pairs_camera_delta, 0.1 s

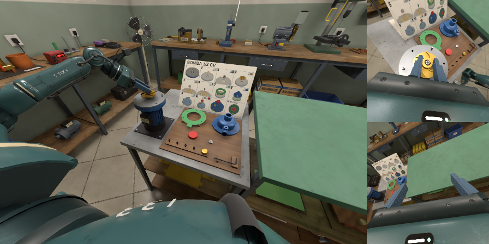R 535 68 -53, 26 -19 95, 92 36 -18, 110. L -165 -152 557, 70 32 63, 34 63 -70, 26. Base. Head 20 42. Camera 497, 0 -74 -68

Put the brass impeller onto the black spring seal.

R: position x=+0 y=+0 z=+0 | L: position x=+0 y=+0 z=+0 grip=+16 | base forward=+0 left=+0 turn_left=+0.0 | head pan=-0.1 tilt=+0.0
